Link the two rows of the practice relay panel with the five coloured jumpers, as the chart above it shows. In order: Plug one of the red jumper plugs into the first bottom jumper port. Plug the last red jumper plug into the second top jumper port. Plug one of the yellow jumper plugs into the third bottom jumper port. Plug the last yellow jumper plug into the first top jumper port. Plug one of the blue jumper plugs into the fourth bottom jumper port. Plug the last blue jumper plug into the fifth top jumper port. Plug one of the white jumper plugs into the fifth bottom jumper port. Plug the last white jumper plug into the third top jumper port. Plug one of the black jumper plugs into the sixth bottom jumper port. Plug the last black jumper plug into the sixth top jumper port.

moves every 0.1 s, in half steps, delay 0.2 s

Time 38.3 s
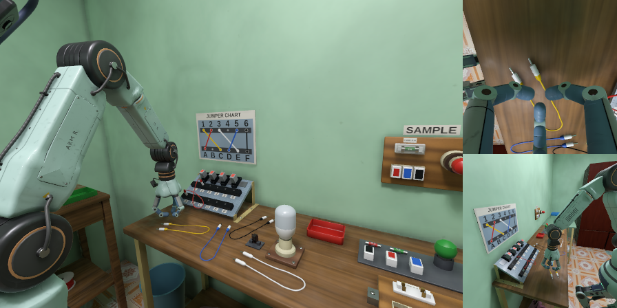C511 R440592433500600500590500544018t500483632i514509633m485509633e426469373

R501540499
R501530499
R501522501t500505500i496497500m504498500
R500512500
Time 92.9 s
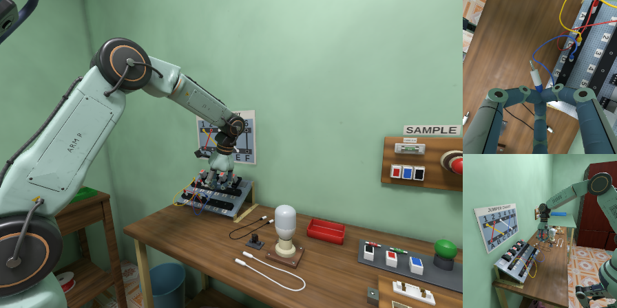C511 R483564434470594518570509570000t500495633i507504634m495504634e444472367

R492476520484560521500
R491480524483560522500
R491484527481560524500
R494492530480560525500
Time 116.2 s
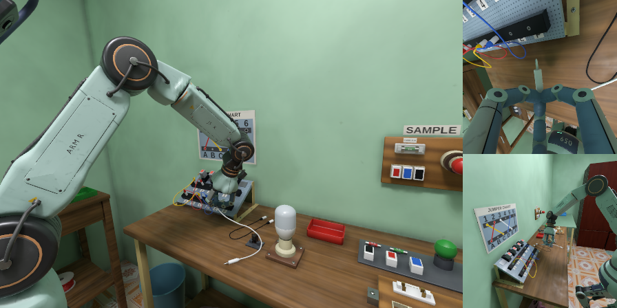C511 R481577427459585534509540409000t500495633i506504634m494503633e450474366

R462510568489544539500
R473514554490538537500
R485518540493530531500
R493518526494522522500
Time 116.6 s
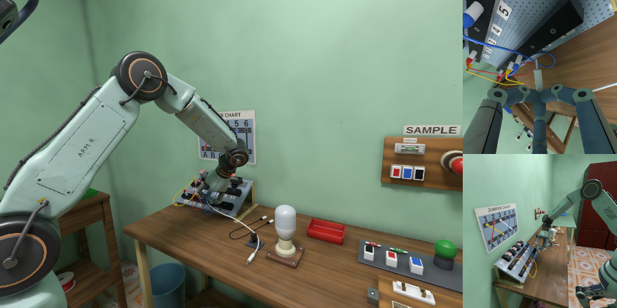C511 R472579444447573543465527411000t500495633i506504634m494503633e452479372

R499512513498512511500t500518484i476486475m523487476
R500504503t500515488i480488481m519489482
Rt500511491i485491487m514492487
hold
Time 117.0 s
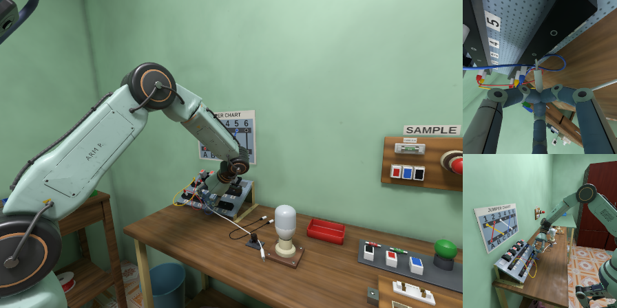C511 R472581446445570546456523413000t500495633i506504634m494503633e455482374

R500498500
R501486499
R503470497500500497500
R503452494504500487500
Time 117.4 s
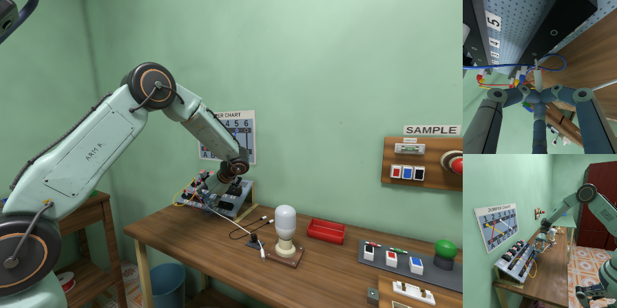C511 R472580446445570546456523413000t500494634i506504634m494503633e454482374

R505436491509500476500
R513422485512498463500
R526414483515498451500
R540414483517496443500
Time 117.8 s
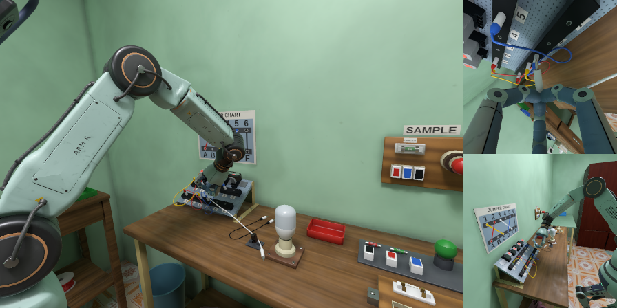C511 R474567444458576550462535415000t500494634i507504634m494503633e445472366

R552418482515494436500m514492488
R559426480513492436500t500512490i483490485m516491486
R563432476511490434500t500514488i481489482m518490483
R567436471507488433500t500516486i479488479m520489480
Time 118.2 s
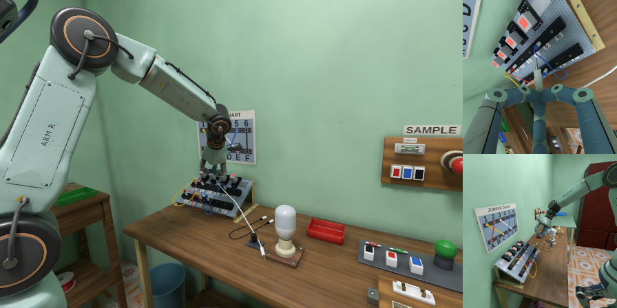C511 R485549441492581558487557419000t500494634i507504634m494503633e431461353

R567440469503486435500t500518485i477487476m522487477
R568444464496484436500t500519483i475485473m524486474
R567450459490482437500t500521480i473484469m526485470
R567456450483478438500
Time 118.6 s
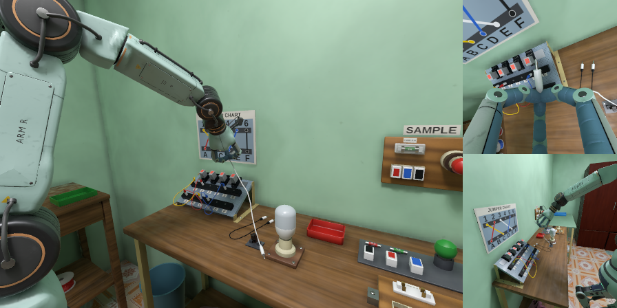C511 R501536434524575561526556421000t500495633i506504634m494503633e422458345

R565460443477478442500
R562466435469476448500
R558472434462476452500
R550480440460478458500
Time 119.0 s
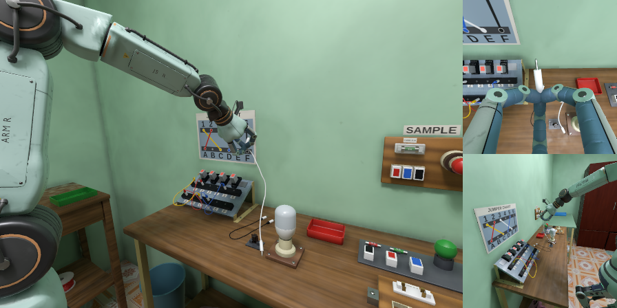C511 R516527421545569556559524423000t500495633i506504634m494503633e418457342

R540484447459478462500
R529488462465484473500
R521492474475490483500
R511496485487494491500t500520482i475485472m525486473
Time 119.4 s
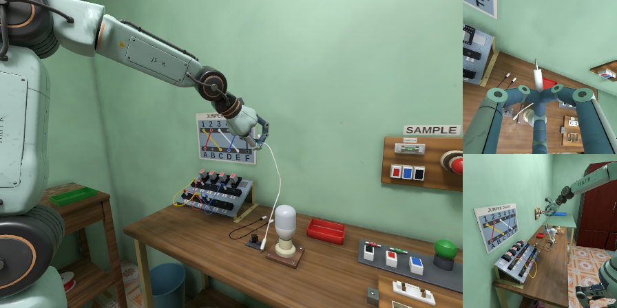C511 R525523409556570544572485432000t500495633i506504634m494503633e417456341

Rt500516486i478487478m521488479
Rt500513490i482490484m517491485
R500500500500502500500t500511492i485491487m514492488
hold
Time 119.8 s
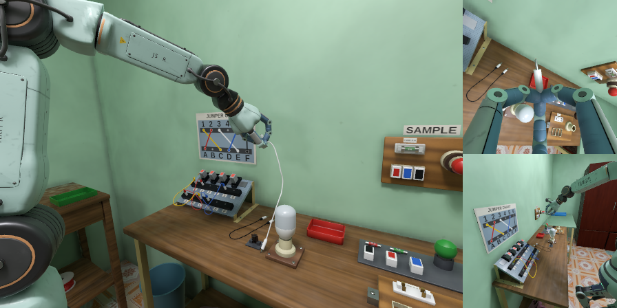C511 R527522407558570542573478435000t500494633i506504634m494503633e417456341

hold
R499500499499500501500t500511491
R495496493494498503500
R491490483490496505500
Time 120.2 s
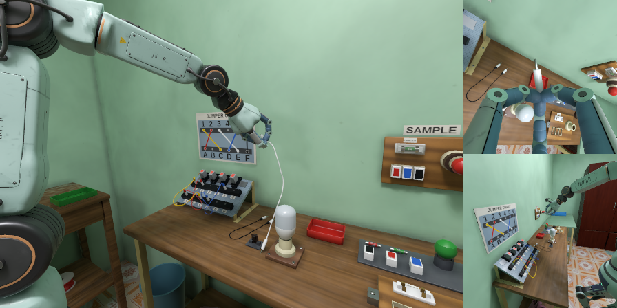C511 R527522407558571541573478435000t500494634i506504634m494503634e417456341

R483484471490494505500
R478480461490494505500
R472476450487496505500
R465472441487496505500t500512490i483490485m516491486
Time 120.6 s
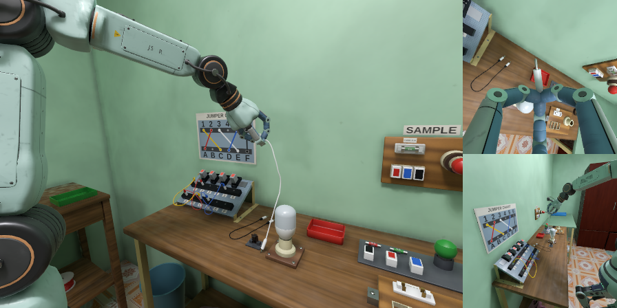C511 R523519401554575538576476440000t500494634i506504634m494503634e413456340

R449468440489494503500t500514488i481489482m518490483
R432466446489496503500t500516486i479488479m520489480
R415472471487496502500t500518485i477487476m522488477
R407480499487496502500t500519483i475485473m524486474
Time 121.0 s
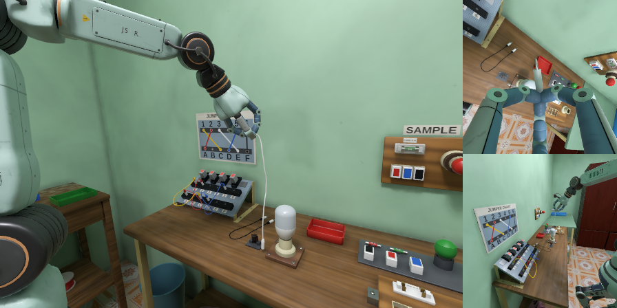C511 R512512389551580533579473445000t500494634i506504634m494503633e400455335

R402486522486496503500t500521480i473484469m526485470
R404492537489496503500
R406498547489494503500
R407500551487494502500
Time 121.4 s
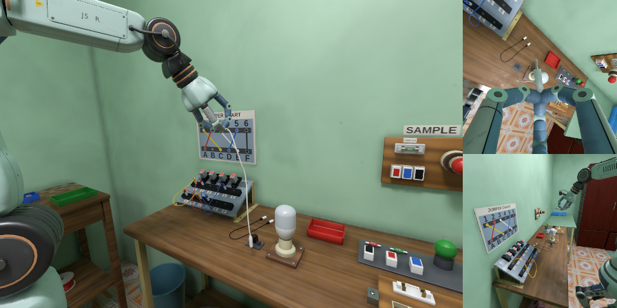C511 R489509393549583526581468450000t500495633i506504634m494503633e392456322

R409500555489496501500
R410502554489496501500
R408502554489494501500
R406502555489494501500
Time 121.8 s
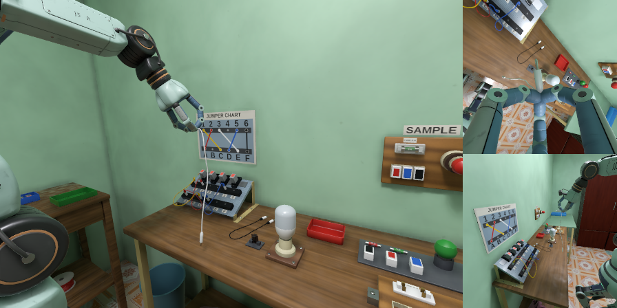C511 R472509402549585520582464456000t500495633i506504634m494503633e403456311

R406502555489496501500
R409504555486496501500
R411510559486496501500
R421522563487496499500
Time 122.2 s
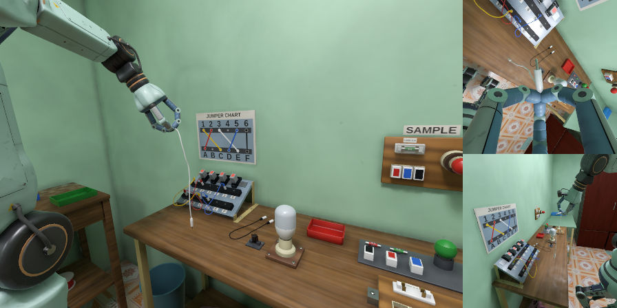C511 R452509413549586514583459462000t500495633i506504634m494503633e417456318

R451542566487496499500
R487562561486496498500
R526572548486496498500t500520482i475485472m525486473
R557572533487496496500t500517486i478487478m521488479
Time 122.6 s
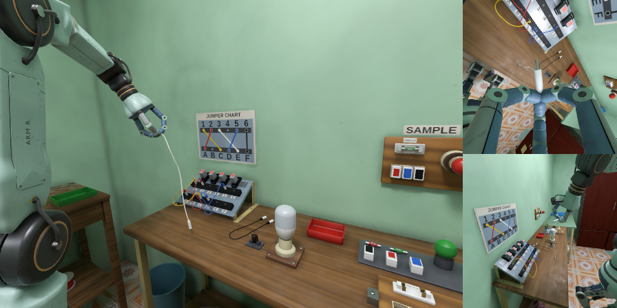C511 R441518427551586506583453469000t500495633i506504634m494503633e419456337

R573568521487496496500t500518484i476486475m523487476
R579566518487494496500t500520481i474485471m525486472
R579566518488494495500t500521480i473484469m526485470
R579568518488496495500
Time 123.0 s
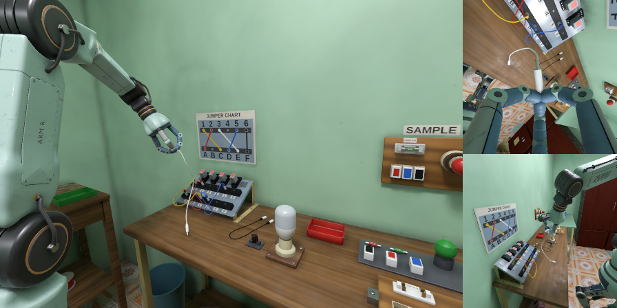C511 R458535433553585497582448478000t500495633i506504634m494503633e418458350

R577568516487496496500
R577570516486496495500
R571572514487496494500
R566576514487496494500
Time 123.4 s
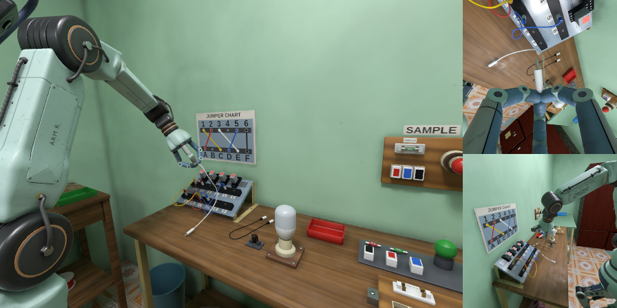C511 R472548436555583491581444484000t500495633i506504634m494503633e422463363

R553586513486496495500
R539592514486496495500
R522582517486496495500
R511568521486496495500
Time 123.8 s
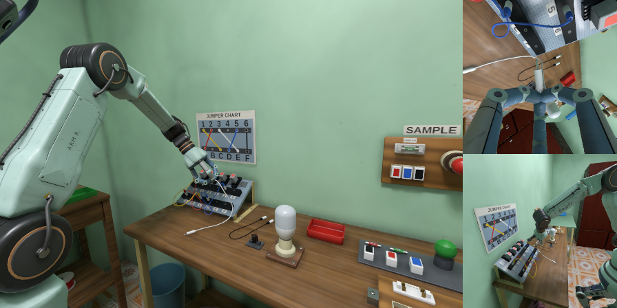C511 R485569439559579482579440494000t500495633i506504634m494503633e428472378

R504550520486496495500t500520482i475485472m525486473
R501534517487496496500t500516486i478487478m521488479
R501516511t500513490i483490484m517491485
R500506503499500499500t500511491i485491487m514492488
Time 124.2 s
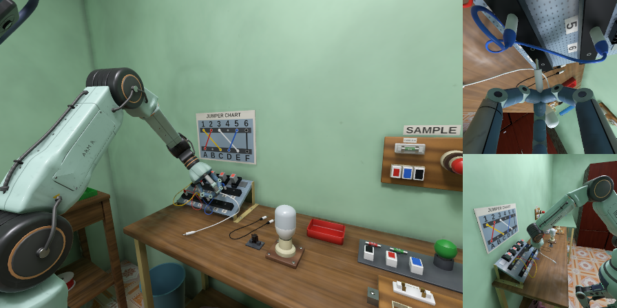C511 R486578443561575476578437502000t500495633i506504634m494503633e430481389

hold
R500500500
hold
hold
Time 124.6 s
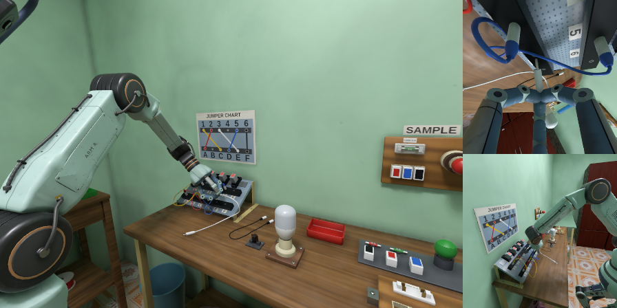C511 R486579443562575475577437502000t500494634i506504634m494503634e430482390

R500504500
R499510499
R503510497
R506508497
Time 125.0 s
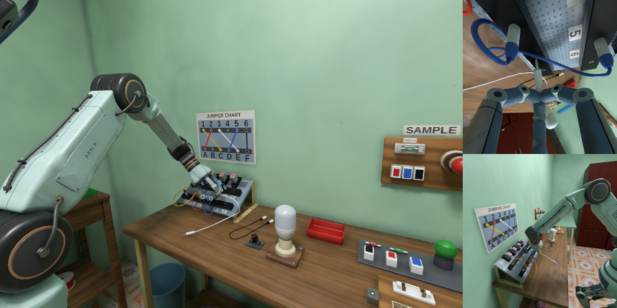C511 R486580443562575475577437502000t500494634i506504634m494503634e430482390

R507508495
R507508495
R507508498
R506506500
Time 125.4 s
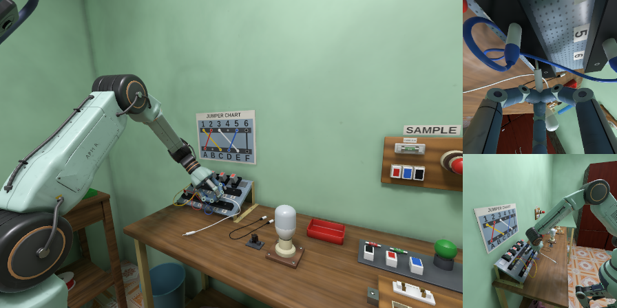C511 R487582442562575475577437502000t500494634i506504634m494503634e431483390

R503506500
R500504500
R497500503
R492496506
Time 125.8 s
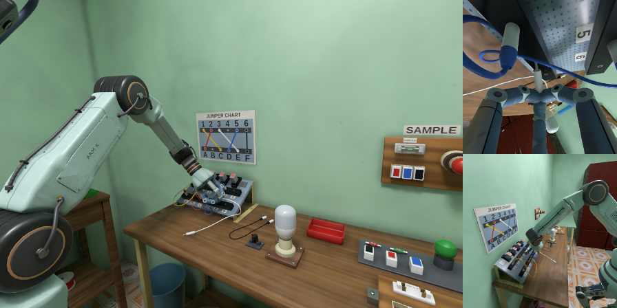C511 R488583442562575475577437502000t500494634i506504634m494503634e431483391

R486492506
R483490509t500512490i484490485m516491486
R484490512t500514488i481489482m518490483
R482494514t500516486i479488479m520489480
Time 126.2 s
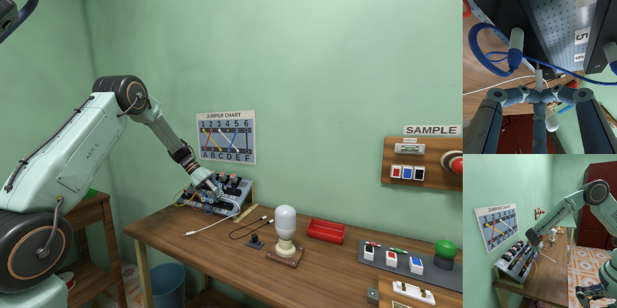C511 R485581443562575475577437502000t500494634i506504634m494503633e430483391

R482498516t500518485i477486476m522488477
R485500516t500519483i475485473m524486474
R491502510t500521480i473484469m526485470
hold
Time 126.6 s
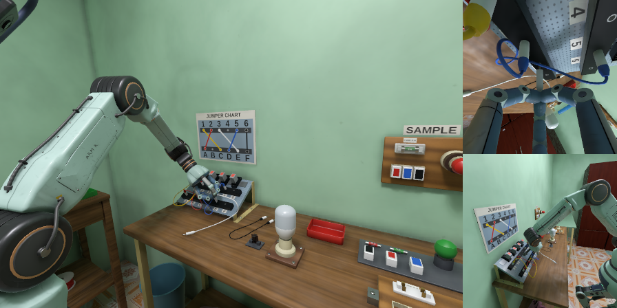C511 R482580446562575476577437502000t500495633i506504634m494503633e428484392

hold
hold
R503510503
R503514506
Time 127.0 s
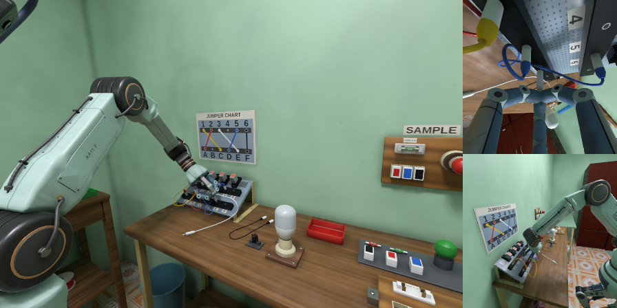C511 R481580447562575476577437502000t500495633i506504634m494503633e428484392

R505518507
R506520508
R508524510t500520481i474484470m526485471
R509526511
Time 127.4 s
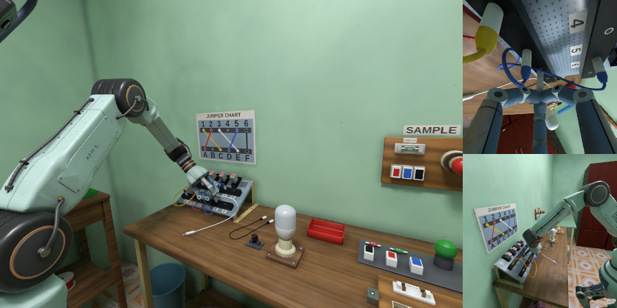C511 R481581447562575476577437502000t500495633i506504633m494503633e429485393

R509530511
R512534514
R512534514i474483472
R510532512t500519483m526484473
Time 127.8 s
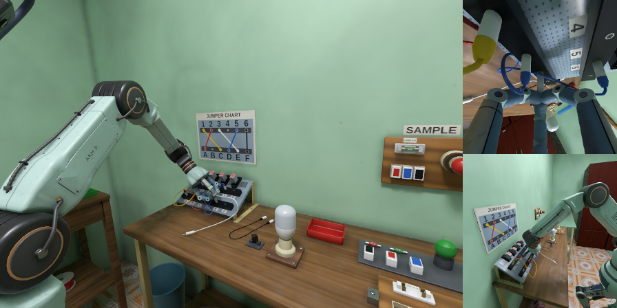C511 R482582448562575476577436501000t500496632i506506632m494505632e429486394

R508524510
R506514505
R504506501
R501500499497500500500
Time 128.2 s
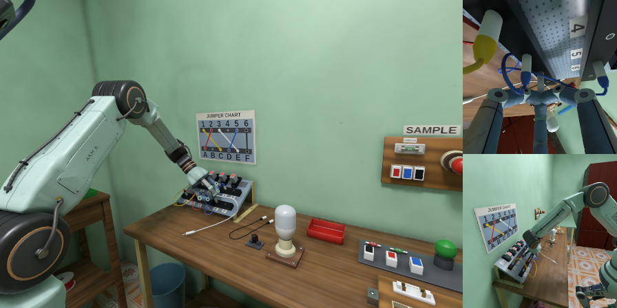C511 R482582448562575476577437502000t500496632i506505633m494504632e429486394

R501498499
R500496497i474483471
R500496497t500518484i475485474m524486475
R500496497t500517486i477486477m522487478
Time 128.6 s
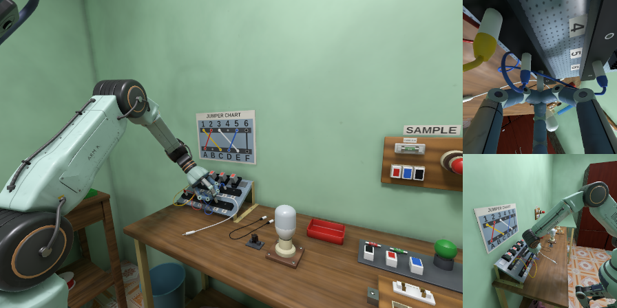C511 R482581448562575475578437502000t500495633i506505633m494504633e429485393

Rt500519483i475485473m524486474
Rt500520481i473484470m526485471
Ri474484470
Rt500514486i480487478m520489479
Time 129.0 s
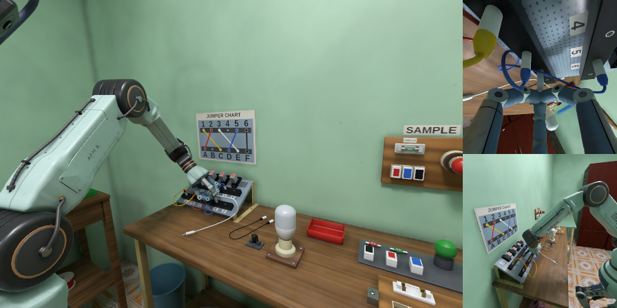C511 R482581447562575475577437503000t500495633i506504634m494503633e429485393

Rt500501495i494495492m506497493
Rt500492499i505502498m495503499
Rt500491499i506504499m493505499
Rt500492501i506504500m492505501
Rt500496501i504503501m495503501
Ri501501501m499501501
